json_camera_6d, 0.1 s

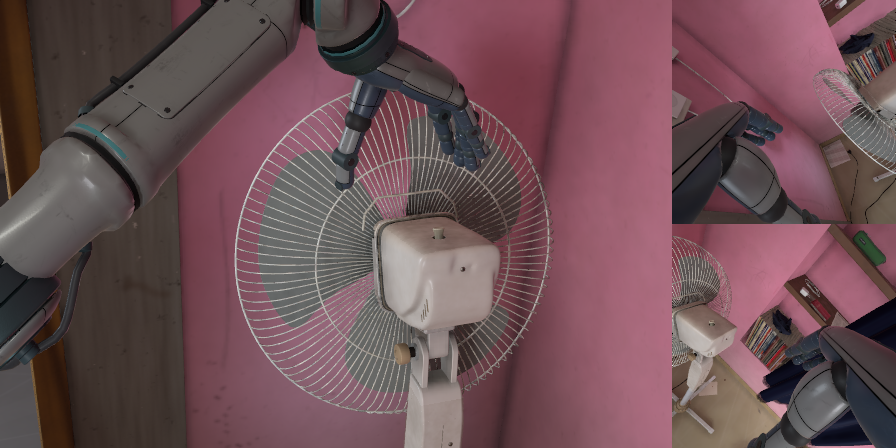R 58 -56 991, -4 84 54, 87 -23 44, 93, tips 15 -10 122, 21 103 119, 4 105 123, -13 105 119, -28 101 98. L -171 -305 1308, -4 84 54, -87 23 -44, 93, tips 15 10 122, 21 -103 119, 4 -105 123, -13 -106 119, -28 -102 98. Camera 1784, 4 -84 -54
{"right": {"position": [0.058, -0.056, 0.991], "rotation": [-0.494, -0.485, 0.722, 0.868, -0.233, 0.438], "gripper": 0.093, "thumb": [0.015, -0.010, 0.122], "index": [0.021, 0.103, 0.119], "middle": [0.004, 0.105, 0.123], "ring": [-0.013, 0.105, 0.119], "little": [-0.028, 0.101, 0.098]}, "left": {"position": [-0.171, -0.305, 1.308], "rotation": [0.496, 0.484, -0.721, -0.867, 0.233, -0.440], "gripper": 0.093, "thumb": [0.015, 0.010, 0.122], "index": [0.021, -0.103, 0.119], "middle": [0.004, -0.105, 0.123], "ring": [-0.013, -0.106, 0.119], "little": [-0.028, -0.102, 0.098]}}

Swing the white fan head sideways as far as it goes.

{"right": {"position": [0.058, -0.056, 0.991], "rotation": [-0.494, -0.485, 0.722, 0.868, -0.233, 0.438], "gripper": 0.093, "thumb": [0.015, -0.010, 0.122], "index": [0.021, 0.103, 0.119], "middle": [0.004, 0.105, 0.123], "ring": [-0.013, 0.105, 0.119], "little": [-0.028, 0.101, 0.098]}, "left": {"position": [-0.171, -0.305, 1.308], "rotation": [0.496, 0.484, -0.721, -0.867, 0.233, -0.440], "gripper": 0.093, "thumb": [0.015, 0.010, 0.122], "index": [0.021, -0.103, 0.119], "middle": [0.004, -0.105, 0.123], "ring": [-0.013, -0.106, 0.119], "little": [-0.028, -0.102, 0.098]}}
